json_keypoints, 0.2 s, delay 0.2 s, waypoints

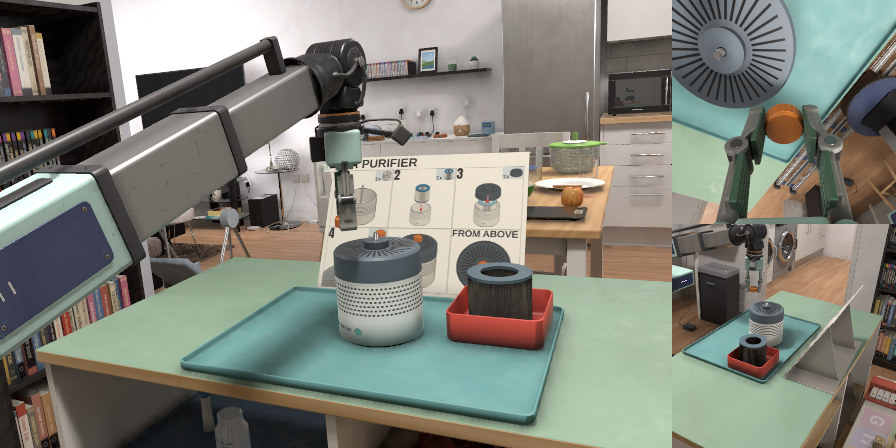R 768 -102 219, 0 0 -100, -86 -51 0, 32. Camera -44 -493 405, 87 44 -21, 43 -90 -8
{"arm": {"points": [767.9, -102.2, 339.5, 790.0, -88.8, 219.4, 745.4, -115.4, 219.5]}}

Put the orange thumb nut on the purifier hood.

{"arm": {"points": [838.7, -115.9, 327.5, 843.3, -107.1, 207.4, 834.8, -125.7, 207.5]}}
